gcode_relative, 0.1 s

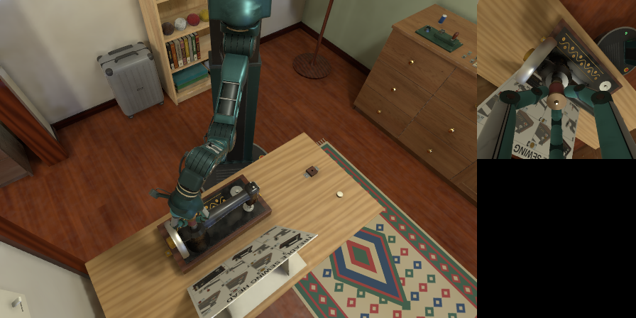R 623 -218 297, 1 0 -100, -67 74 0, 31, tips 0 -23 152, 20 12 152, -21 12 152. Base. Camera 950 -125 1113, -54 8 -84, 10 99 3

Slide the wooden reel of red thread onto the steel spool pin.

G91 G1 X-0.3 Y7.3 Z10.6 A-0.5 B-0.9 C1.0 S41.5
M100 (thumb) 0.0 -2.6 -0.2
M100 (index) 1.7 1.1 -0.1
M100 (middle) -1.7 1.1 -0.1
